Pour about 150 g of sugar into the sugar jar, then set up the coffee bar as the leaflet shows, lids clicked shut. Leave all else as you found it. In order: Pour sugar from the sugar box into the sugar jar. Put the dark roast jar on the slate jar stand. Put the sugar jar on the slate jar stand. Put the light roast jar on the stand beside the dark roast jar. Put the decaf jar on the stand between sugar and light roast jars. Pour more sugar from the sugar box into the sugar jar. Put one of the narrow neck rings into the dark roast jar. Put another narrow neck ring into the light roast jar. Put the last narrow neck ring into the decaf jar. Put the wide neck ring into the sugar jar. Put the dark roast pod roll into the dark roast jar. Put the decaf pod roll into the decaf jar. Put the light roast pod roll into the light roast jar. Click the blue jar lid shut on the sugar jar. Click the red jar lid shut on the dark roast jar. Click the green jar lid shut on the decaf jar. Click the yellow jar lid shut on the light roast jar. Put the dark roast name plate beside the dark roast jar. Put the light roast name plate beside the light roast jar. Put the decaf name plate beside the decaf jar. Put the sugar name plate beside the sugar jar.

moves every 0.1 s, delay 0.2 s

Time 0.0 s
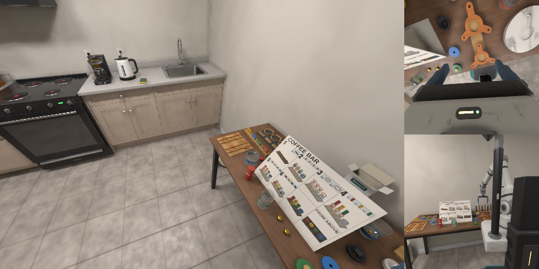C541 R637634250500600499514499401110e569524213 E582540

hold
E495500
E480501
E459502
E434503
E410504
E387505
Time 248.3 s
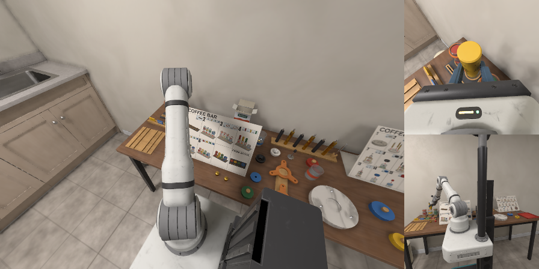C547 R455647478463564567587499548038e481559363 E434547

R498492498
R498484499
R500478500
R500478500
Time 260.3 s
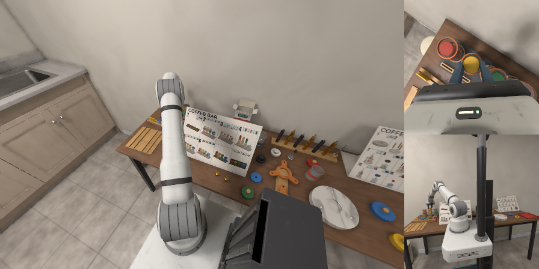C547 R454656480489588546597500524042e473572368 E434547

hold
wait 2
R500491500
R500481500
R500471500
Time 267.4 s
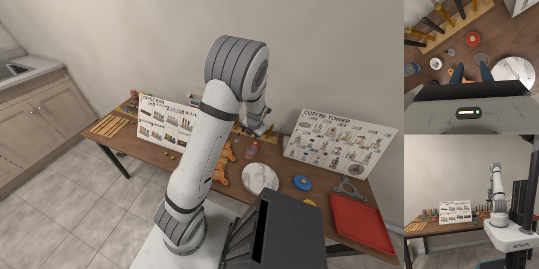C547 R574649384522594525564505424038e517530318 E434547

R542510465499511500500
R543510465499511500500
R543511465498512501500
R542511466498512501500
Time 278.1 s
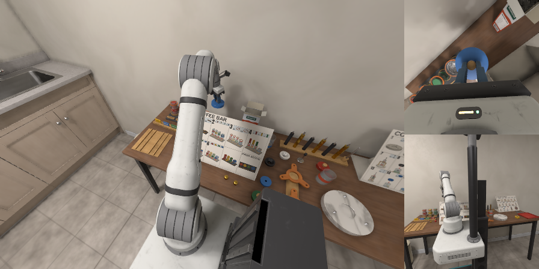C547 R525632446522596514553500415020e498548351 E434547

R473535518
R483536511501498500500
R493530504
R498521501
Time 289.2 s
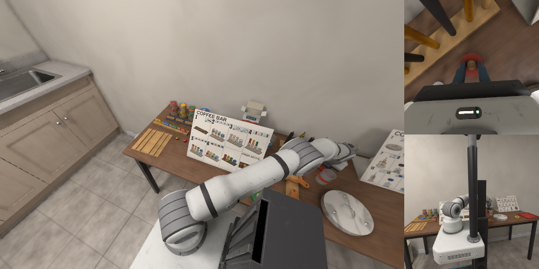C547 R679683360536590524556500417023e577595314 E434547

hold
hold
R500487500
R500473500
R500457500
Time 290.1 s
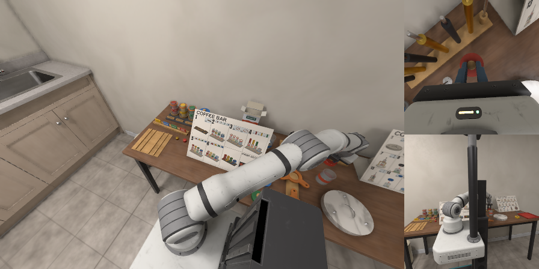C547 R679664360536590524556500417020e575586313 E434547

R474459510500496500500
R460472516500495500500
R451486519500494500500
R447493520500493500500
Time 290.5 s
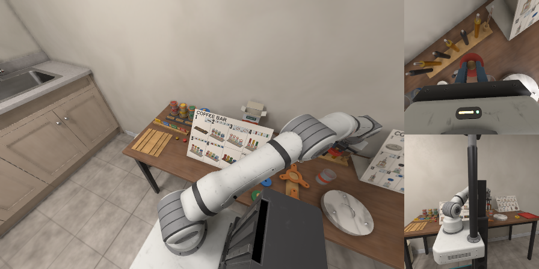C547 R671644363536590526559500419020e569571313 E434547

R447492520500493501500
R447492520500493501500
R447493521500494501500
R447493521500494500500
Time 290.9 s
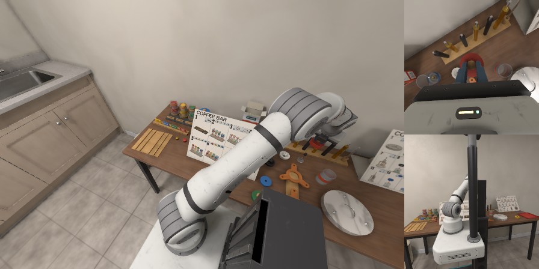C547 R649640371533590529566500425020e555553314 E434547

R448493521500493500500
R448493520500493501500
R447493520500493501500
R447493520500493500500
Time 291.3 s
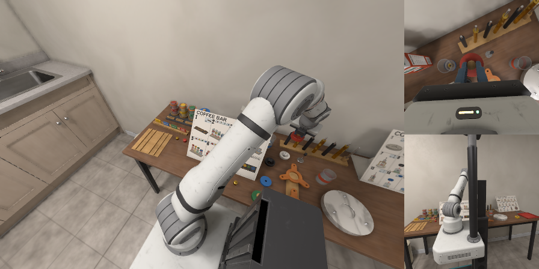C547 R626638380530590532573500432020e542542316 E434547

R447493520500493500500
R448493521500493501500
R448493521500493501500
R448493522500493500500
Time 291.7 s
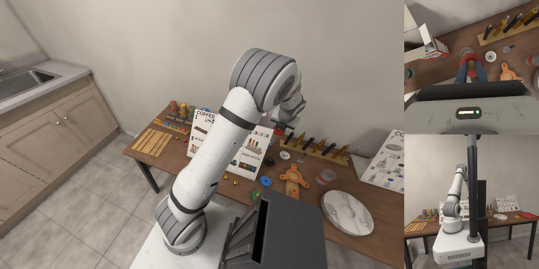C547 R603635389527590535580500440020e530534316 E434547

R448494523500493500500
R448495523500493501500
R448495524500493501500
R449495525500493501500
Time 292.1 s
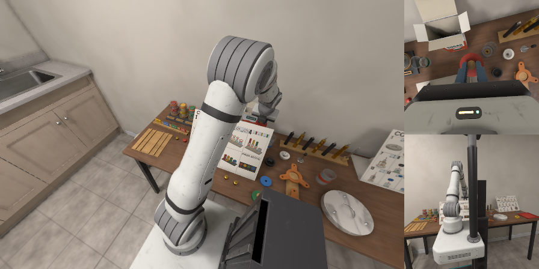C547 R581632399523590538586500448020e519529317 E434547

R449495526500493500500
R450496527500493500500
R450497528500493501500
R451497529500493501500
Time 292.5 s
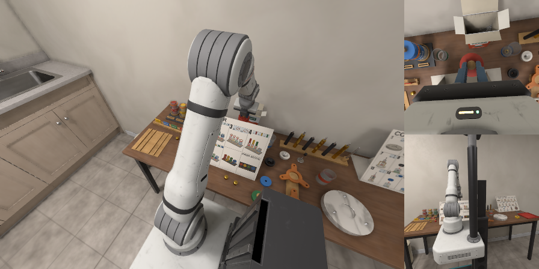C547 R561631408520590539590500456020e510527318 E434547

R451498529500493500500
R451498529501493500500
R452498530501493501500
R453499531500493501500
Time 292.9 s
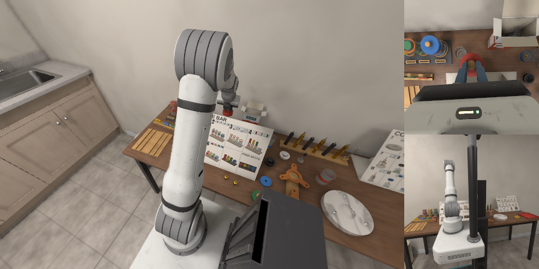C547 R540629420516590541594499465020e503528323 E434547

R453499532500493500500
R453500533500493500500
R453500533500493501500
R454500533501493501500
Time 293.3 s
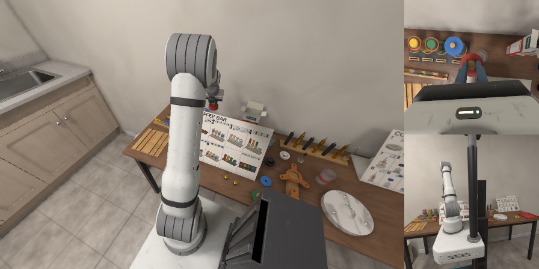C547 R517629435511590542597499476020e497531330 E434547

R454500533501494500500
R454500533500494500500
R454500533500493500500
R454500533501493501500
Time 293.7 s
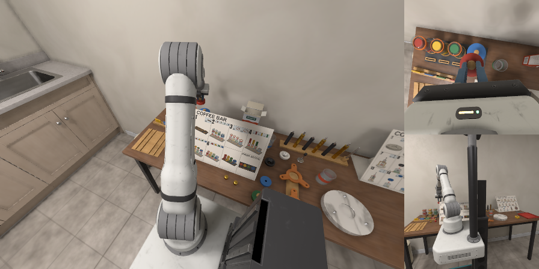C547 R497629450507590543599500485020e490536339 E434547

R454500533501493501500
R454500533500493500500
R454500534500493500500
R454500533501493500500
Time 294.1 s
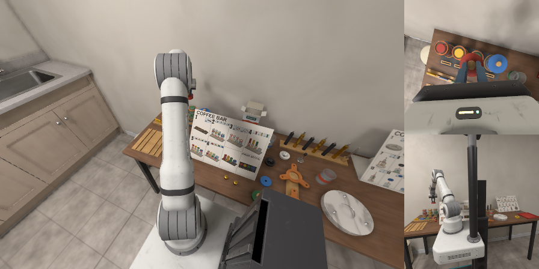C547 R477629464502590543600500496020e483545350 E434547

R455501533501493500500
R456507531501494501500
R460517528501494501500
R475529518
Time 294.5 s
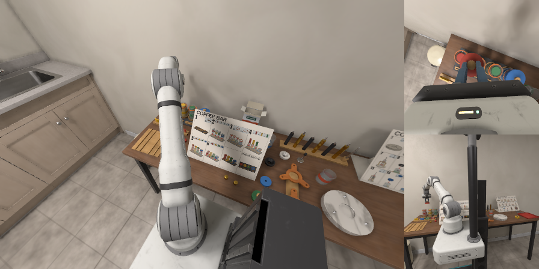C547 R458629478498590543600500506020e474560361 E434547

R490536508500498500500
R499531502
R500522500
R500511499
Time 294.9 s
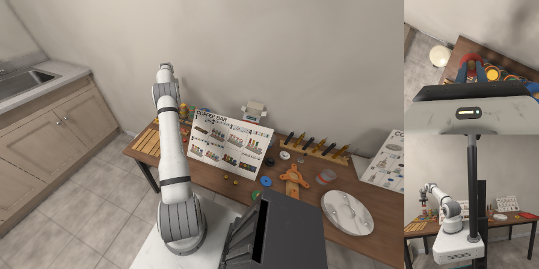C547 R448640485495590543599500510020e469576369 E434547

R501504499
hold
hold
R499502500
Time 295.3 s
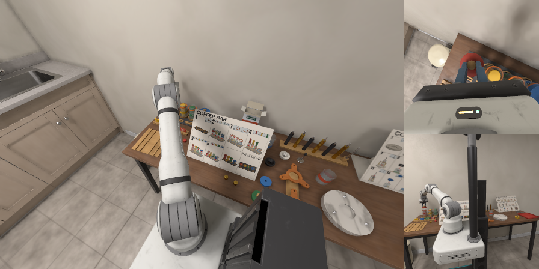C547 R448646485495590543599500511020e468578370 E434547

R499504499
R499505499
R500505498
R500505498
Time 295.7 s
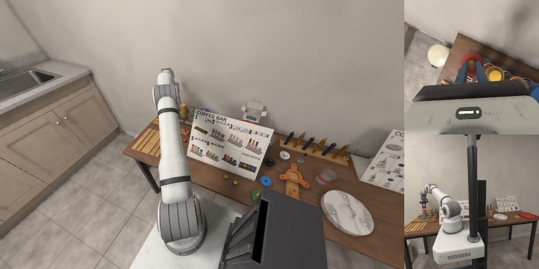C547 R448648485495590543599500511020e468578370 E434547

R500503500
R499503500
R500503500
R500503500
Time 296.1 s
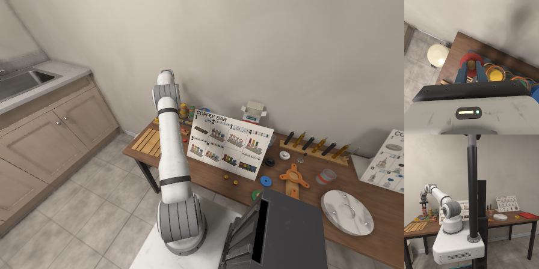C547 R448649484495590543599500511020e468578370 E434547

R500503500
R500504500
R500505500
R500508499
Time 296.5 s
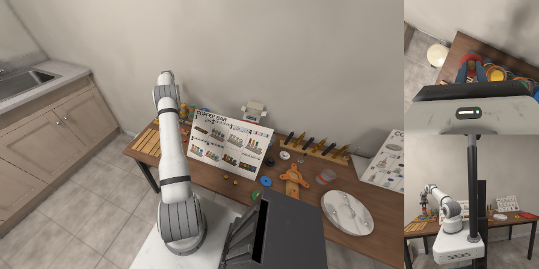C547 R448651484495590543599500511020e468578370 E434547

R500510499
R500511500
R501509500
R501510499
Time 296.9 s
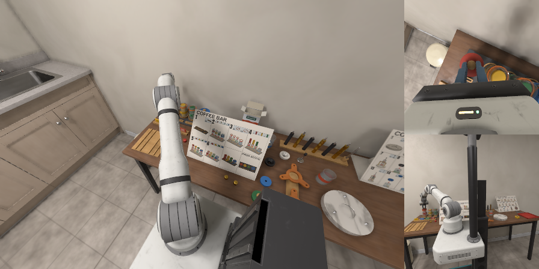C547 R448654484495590543599500511020e468579370 E434547

hold
hold
R500505500
R500500500
R501496499
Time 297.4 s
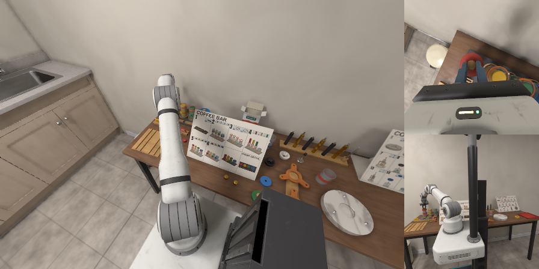C547 R448655485495589545599500511020e468579371 E434547

R501493499
R500492500
hold
hold
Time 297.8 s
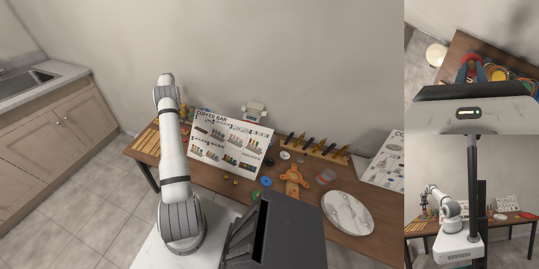C547 R448654484495590543599500511020e468579370 E434547

hold
hold
R500502500
R500505500501500500512
hold
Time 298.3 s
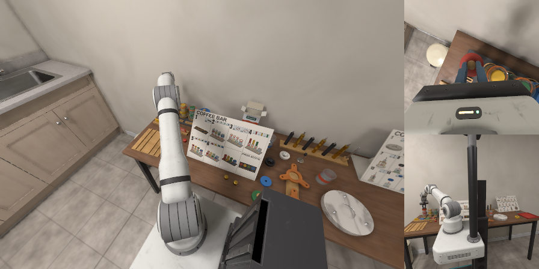C547 R448653484495590543599500511020e468579370 E434547

hold
R501500499
hold
hold
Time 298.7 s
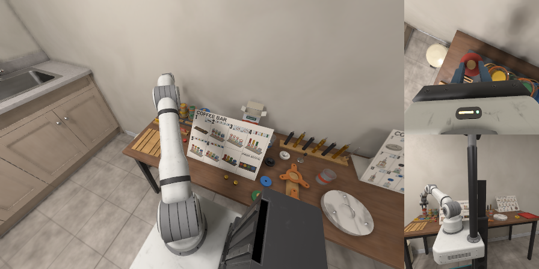C547 R448654484495590544599500511032e468579370 E434547

hold
R500487499
R500473497
R501459492
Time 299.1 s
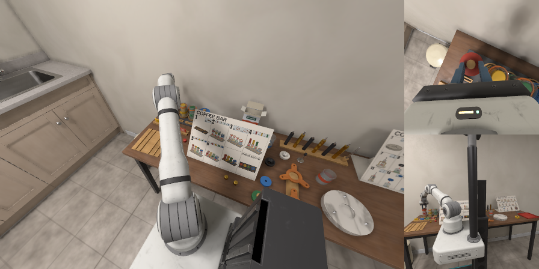C547 R448654484495590544599500511032e468579370 E434547

R503452486
R504448482
R505448480499501500500
R508451477499503500500
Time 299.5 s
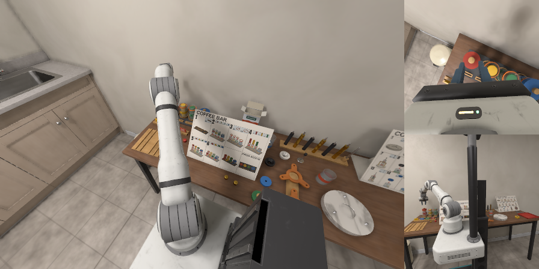C547 R449636480495590544599500511032e469569365 E434547

R513454473499506500500
R520460467499510500500
R525469463499514501506
R529481462498517501500
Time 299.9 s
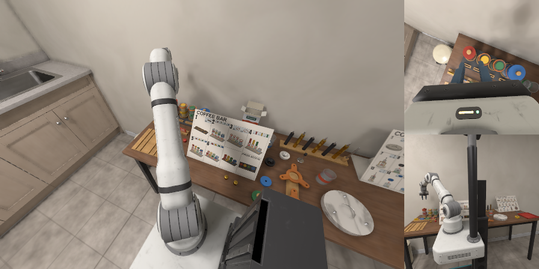C547 R453615469498590544600500504032e471553355 E434547

R532489463498518501500
R532496465498519501500
R531499465498519501500
R531500465498519500500
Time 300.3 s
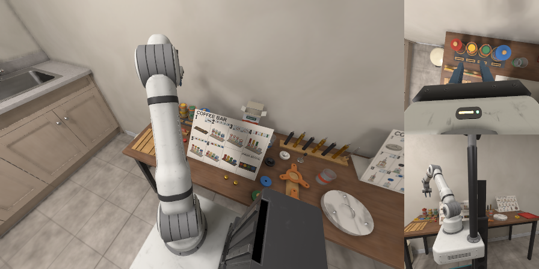C547 R466608453507591542598502479038e476538340 E434547

R531501465498519500500
R531501465498519501500
R531501464498519501500
R531502464498519501500
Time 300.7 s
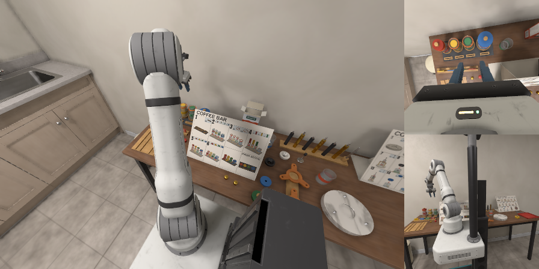C547 R479608438517591537588502453038e479530329 E434547

R530503464498519501500
R531504464498519500500
R530505463498519500500
R530506462498519501500
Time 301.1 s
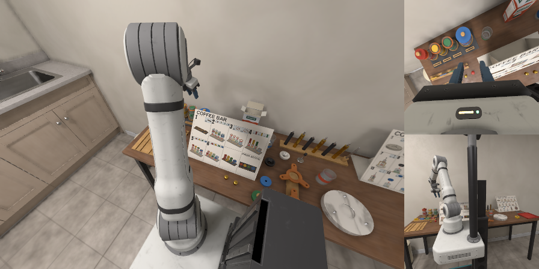C547 R493609422525592529571502430038e483525319 E434547

R530507462499519501500
R531509462499519501500
R531510462499519501500
R530511461499519501500
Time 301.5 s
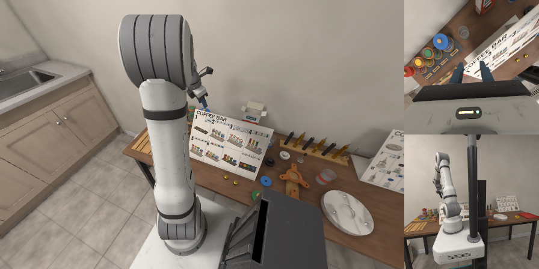C547 R504611408530593520551502414038e486521310 E434547

R530512461499519501500
R530514460499519501500
R530516460499519501500
R530517459499519502500
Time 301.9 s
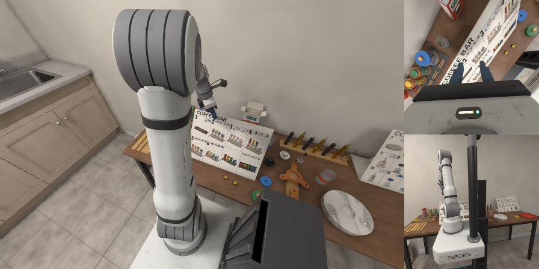C547 R519617389533594509522502402038e489519303 E434547

R530518459500519502500
R530521458500518501500
R529522458499518501500
R529523458499519501500
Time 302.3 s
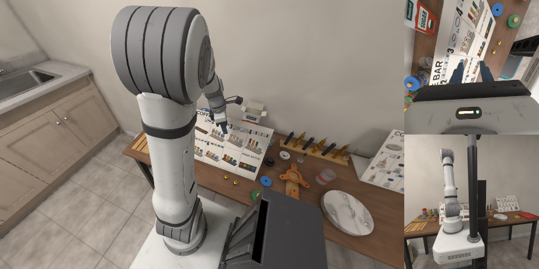C547 R532625371532595500493502400038e491518298 E434547

R529524459500519501500
R529524459500518501500
R529524458500518501500
R529524458500518501500
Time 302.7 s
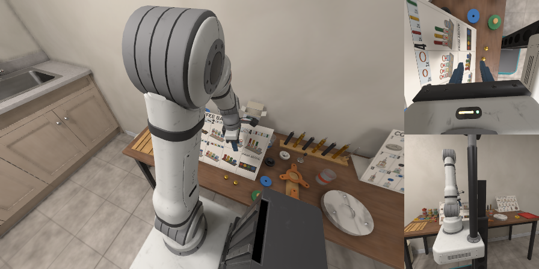C547 R544635353528596492466502406038e495518296 E434547

R529524459500518501500
R529524459500518501500
R529525459500518501500
R528526460500518501500
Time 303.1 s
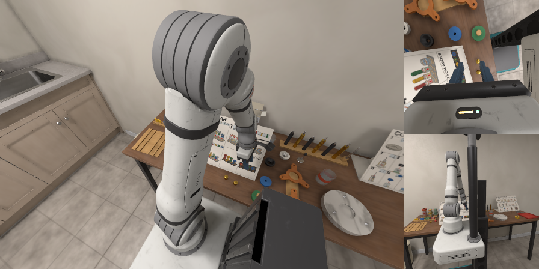C547 R555644337524596486445501417038e502519298 E434547

R527528463500517501500
R521532471500513500500
R514534481500509500500
R507529491500505500500
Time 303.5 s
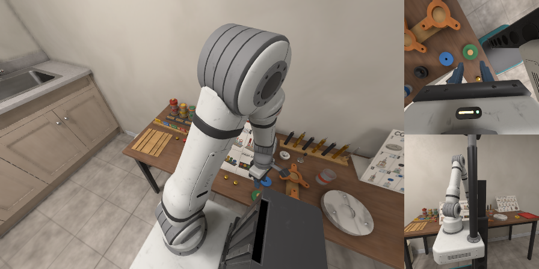C547 R568658318516597480423500436038e515523300 E434547

R503522497
R501511499
R500503500
R500500500
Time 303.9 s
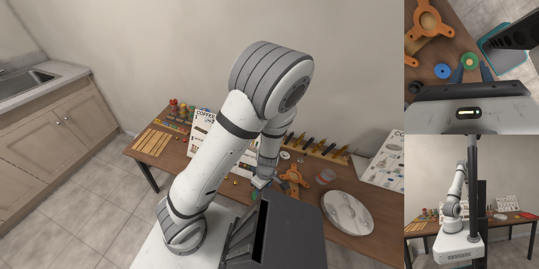C547 R571669314515597480419500441038e527529305 E434547

hold
R500502500
R502510502
R504520505
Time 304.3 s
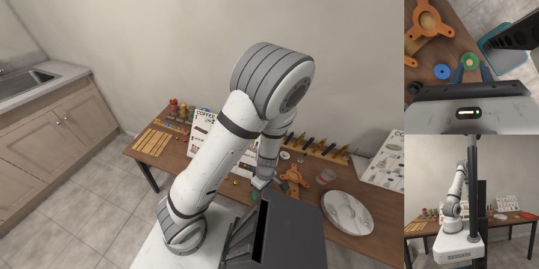C547 R571669314515597480419500441038e528529305 E434547

R504525505
R501524503
R500520501500500500500
R500517500
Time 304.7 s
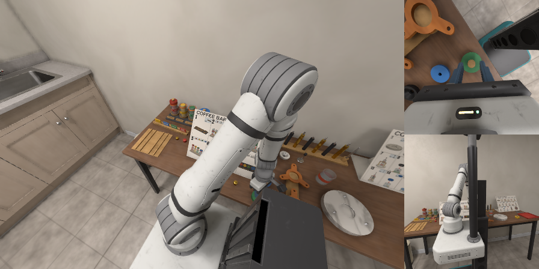C547 R573678316515597479419500441038e534534309 E434547

R500510500
hold
hold
R500500500500500500462
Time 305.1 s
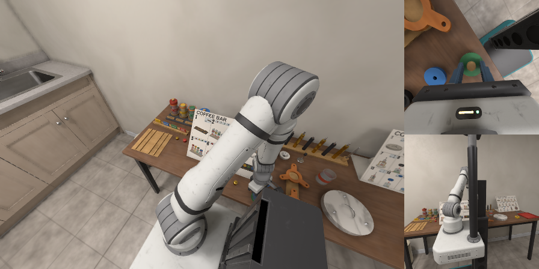C547 R573684316515597479419500441038e540539313 E434547

R500500500
hold
hold
hold
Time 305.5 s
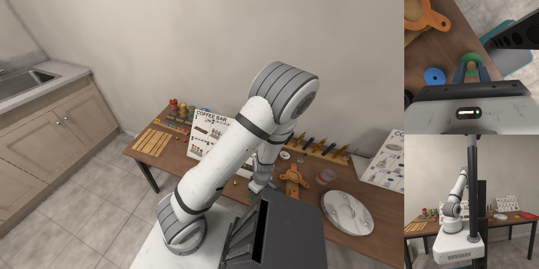C547 R573684316515597479419500441024e540539313 E434547

hold
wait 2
R500487500
R501472500
R500458500
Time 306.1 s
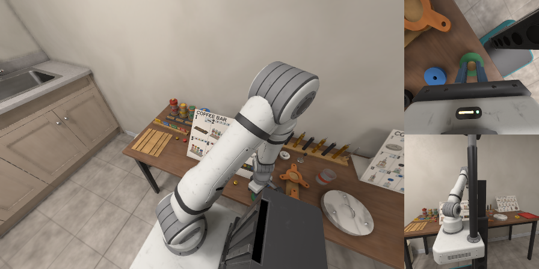C547 R573684316515597479419500441020e540539313 E434547

R501450500
R501446500
R501445500
R501445500
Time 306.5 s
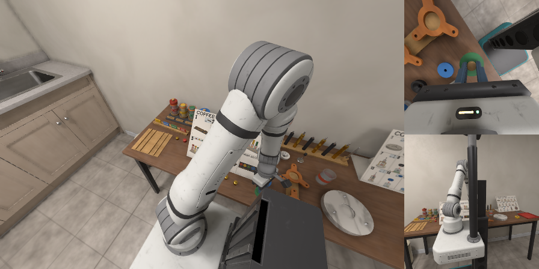C547 R573665316515597480419500441020e527529305 E434547

R500445500499500499500
R500444502
R498445505499498500500
R493448513500495501500
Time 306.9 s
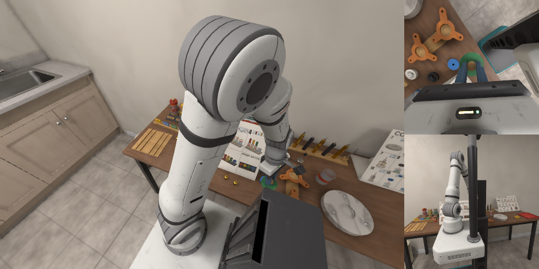C547 R573640316516597479419501441020e510520294 E434547

R488453521500492500500
R481463531500488500500
R475474540500485500500
R472485545500483500500
